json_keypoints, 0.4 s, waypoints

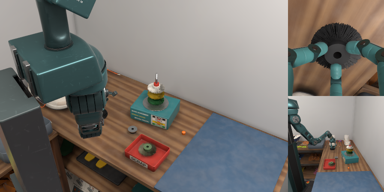R 322 429 875, 0 1 -100, -97 -24 0, 33, tips 0 -23 152, 22 13 152, -22 12 152. Base. Camera -193 -639 1839, 48 64 -60, 80 -60 0
{"arm": {"points": [321.4, 428.1, 995.2, 347.4, 435.1, 875.4, 296.2, 422.6, 875.1], "thumb": [0.0, -23.2, 152.1], "index": [22.5, 13.0, 152.1], "middle": [-21.5, 12.4, 152.1]}, "base": [0.0, 0.0, 0.000]}

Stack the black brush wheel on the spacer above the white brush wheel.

{"arm": {"points": [374.4, 407.6, 1079.1, 394.1, 410.1, 959.2, 356.2, 405.3, 959.0], "thumb": [0.0, -14.6, 149.0], "index": [11.2, 6.4, 147.7], "middle": [-10.6, 6.1, 147.1]}, "base": [0.1, 0.0, 0.000]}
